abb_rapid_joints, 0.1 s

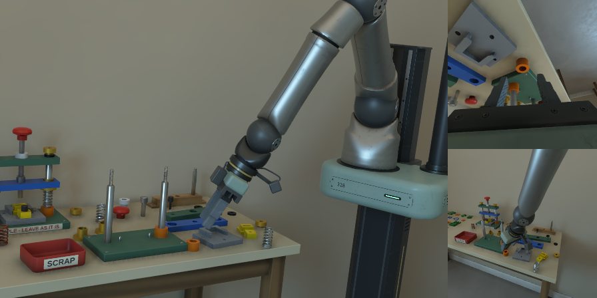R joints -14 44 -30 123 -7 -4 50, 524 -158 874, 33 -36 -88, 73 68 0, 50. Torso joints 579. Base. Camera 1639 654 1304, -80 -56 -19, -59 80 9
MoveAbsJ [-14.4,43.7,-29.5,122.5,-7.1,-4.3,50.1], vmax, fine, tool0;
g_MoveTo 50.4;
Set_torso [579.0];
Set_base [0.0,0.0,0.0];

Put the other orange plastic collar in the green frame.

MoveAbsJ [-3.9,43.1,-20.9,121.3,-14.7,-5.9,44.7], vmax, fine, tool0;
